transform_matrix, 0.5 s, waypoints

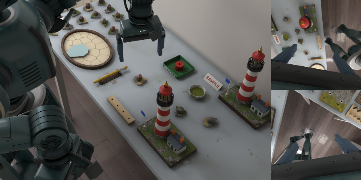R 347 -332 1176, 0 0 -100, 0 -100 0, 110. L 391 132 1167, 0 1 -100, -88 -47 0, 110. Base. Camera 583 -626 1850, -18 66 -73, 97 26 -1
right matrix: 1.000 0.000 0.000 0.347 0.000 -1.000 0.000 -0.332 0.000 0.000 -1.000 1.176; gripper: 0.110
left matrix: 0.474 -0.881 -0.002 0.391 -0.881 -0.474 0.007 0.132 -0.007 -0.002 -1.000 1.167; gripper: 0.110
base: 0.000 0.000 0.000

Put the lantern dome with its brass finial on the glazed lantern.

done
